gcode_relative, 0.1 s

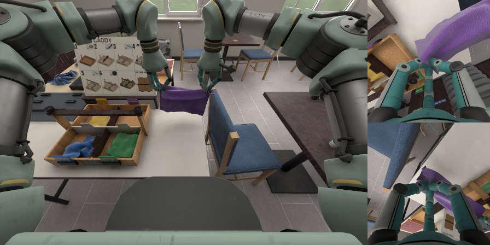R 567 -97 237, 0 0 -100, -16 99 0, 0, tips 0 -10 144, 5 5 143, -5 5 143. L 567 96 236, 0 -9 -100, 1 -100 9, 0, tips 0 10 144, 4 -4 143, -6 -4 143. Base. Head 0 48. Camera 106 0 535, 67 0 -75, 0 -100 0

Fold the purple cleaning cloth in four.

T1 G91 G1 X-2.0 Y-0.8 Z-6.3 A0.0 B0.0 C-0.4 S7.4
T2 G91 G1 X-2.0 Y0.2 Z-6.4 A0.0 B0.0 C0.0 S8.7
